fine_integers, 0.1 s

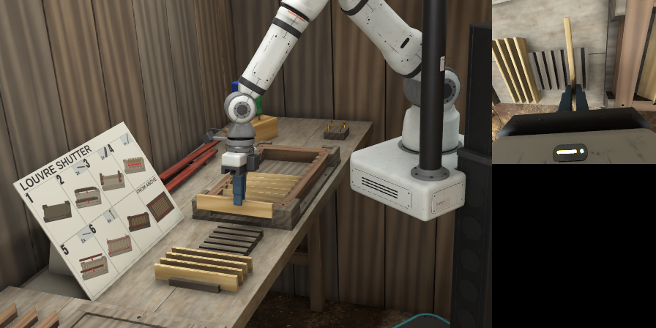R 172 535 107, -8 15 -99, 56 -81 -17, 7. Base. Camera -1087 1289 769, 79 -49 -36, -55 -83 -7
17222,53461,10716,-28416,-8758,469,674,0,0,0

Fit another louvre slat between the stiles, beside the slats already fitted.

20588,48855,10728,-27740,-8520,713,0,1,1,-6
